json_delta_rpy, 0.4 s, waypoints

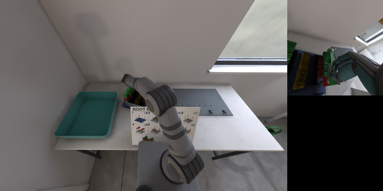R 528 173 178, 0 0 -100, 54 -84 0, 10, tips 13 28 105, 20 53 105, 5 48 105. Base. Head 0 50. Camera 17 159 748, 64 0 -77, 0 -100 0

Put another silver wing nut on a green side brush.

{"arm": {"position": {"x": 22.9, "y": 117.7, "z": -4.7}, "rotation": {"roll": 0.1, "pitch": 0.1, "yaw": 26.4}, "grip": 0.02, "thumb": {"thumb_x": -1.0, "thumb_y": 7.0, "thumb_z": -2.0}, "index": {"index_x": -1.0, "index_y": -1.0, "index_z": 0.0}, "middle": {"middle_x": -0.6, "middle_y": -4.6, "middle_z": -1.8}}, "head": {"pan": -0.5, "tilt": -0.3}}
